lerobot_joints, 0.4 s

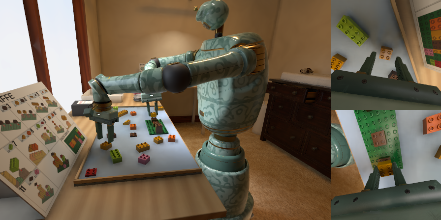R joints 92 33 -98 113 111 -91 15, 415 -87 64, -11 10 -99, 99 4 -11, 30. L joints 91 20 -91 56 113 -96 -62, 639 178 55, 0 0 -100, 79 -61 0, 48. Torso joints 237. Base. Camera 526 848 377, -18 -94 -30, -98 18 3
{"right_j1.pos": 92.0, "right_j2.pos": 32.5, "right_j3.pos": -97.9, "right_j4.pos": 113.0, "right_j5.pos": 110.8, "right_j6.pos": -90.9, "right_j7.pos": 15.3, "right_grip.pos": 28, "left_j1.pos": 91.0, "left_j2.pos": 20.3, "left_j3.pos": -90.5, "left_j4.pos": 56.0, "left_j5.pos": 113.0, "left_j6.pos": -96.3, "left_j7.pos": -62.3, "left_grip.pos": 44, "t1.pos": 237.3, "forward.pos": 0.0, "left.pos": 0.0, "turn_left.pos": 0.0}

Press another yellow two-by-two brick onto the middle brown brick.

{"right_j1.pos": 91.2, "right_j2.pos": 32.3, "right_j3.pos": -98.1, "right_j4.pos": 112.6, "right_j5.pos": 109.7, "right_j6.pos": -90.5, "right_j7.pos": 15.2, "right_grip.pos": 19, "left_j1.pos": 89.5, "left_j2.pos": 19.6, "left_j3.pos": -90.3, "left_j4.pos": 54.4, "left_j5.pos": 111.4, "left_j6.pos": -94.8, "left_j7.pos": -63.9, "left_grip.pos": 44, "t1.pos": 237.3, "forward.pos": 0.0, "left.pos": 0.0, "turn_left.pos": 0.0}
